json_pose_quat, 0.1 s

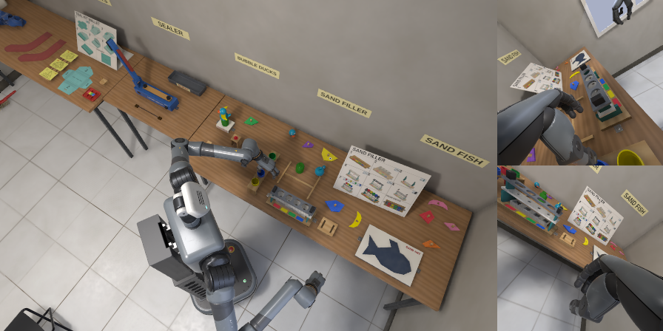R 434 -357 151, -1 0 -100, 92 39 -1, 22, tips 17 27 123, 25 66 125, 6 66 125, -13 40 67. L 490 244 176, -1 -2 -100, -69 73 -1, 70, tips 16 -3 123, 27 -90 125, 6 -90 124, -13 -40 66. Base. Camera 139 -463 1798, 15 44 -89, 91 -41 -5
{"right": {"position": [0.434, -0.357, 0.151], "rotation": [0.002, -0.554, -0.832, 0.003], "gripper": 0.022, "thumb": [0.017, 0.027, 0.123], "index": [0.025, 0.066, 0.125], "middle": [0.006, 0.066, 0.125], "ring": [-0.013, 0.040, 0.067]}, "left": {"position": [0.490, 0.244, 0.176], "rotation": [0.007, 0.369, -0.929, 0.008], "gripper": 0.070, "thumb": [0.016, -0.003, 0.123], "index": [0.027, -0.090, 0.125], "middle": [0.006, -0.090, 0.124], "ring": [-0.013, -0.040, 0.066]}, "base": [0.000, 0.000, 0.000]}

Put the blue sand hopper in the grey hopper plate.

{"right": {"position": [0.434, -0.358, 0.151]}, "left": {"position": [0.487, 0.284, 0.158], "rotation": [0.006, 0.397, -0.918, 0.005], "gripper": 0.071, "thumb": [0.017, -0.003, 0.123], "index": [0.028, -0.090, 0.125], "ring": [-0.013, -0.041, 0.066]}}
